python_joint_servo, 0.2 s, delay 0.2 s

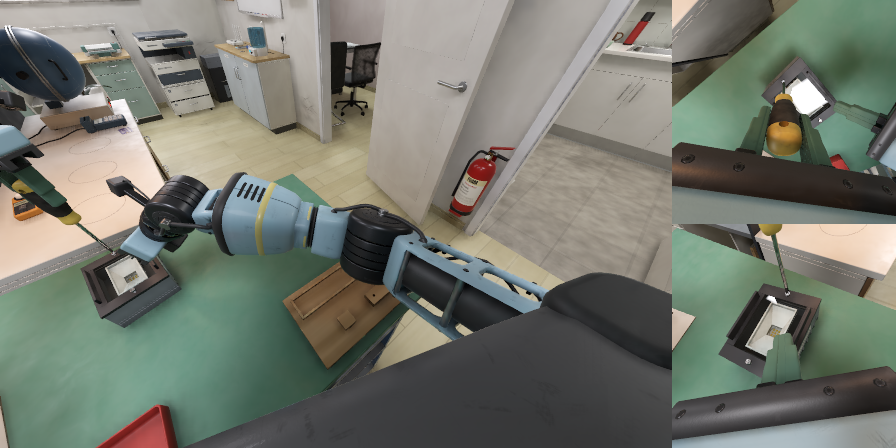R joints 93 -13 -71 60 -120 50 3, 559 271 127, 31 70 -64, 91 -41 -1, 0. L joints 127 38 -95 54 -82 101 -10, 620 375 239, -1 0 -100, -45 -90 1, 33. Torso joints 444. Base. Head -18 47. Camera 169 -24 497, 65 -21 -73, -31 -95 0
right.servo_j([1.620, -0.235, -1.239, 1.049, -2.103, 0.868, 0.054])
right.gripper.move(0.000)
left.servo_j([2.221, 0.658, -1.665, 0.943, -1.435, 1.758, -0.174])
left.gripper.move(0.033)
torso.move(0.444)
base.move(0.000, 0.000, 0.000)
head.move(-0.312, 0.816)

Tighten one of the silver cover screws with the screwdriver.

right.servo_j([1.614, -0.235, -1.241, 1.045, -2.102, 0.864, 0.051])
left.servo_j([2.237, 0.647, -1.718, 0.932, -1.396, 1.736, 0.764])
left.gripper.move(0.000)
torso.move(0.445)
head.move(-0.309, 0.817)
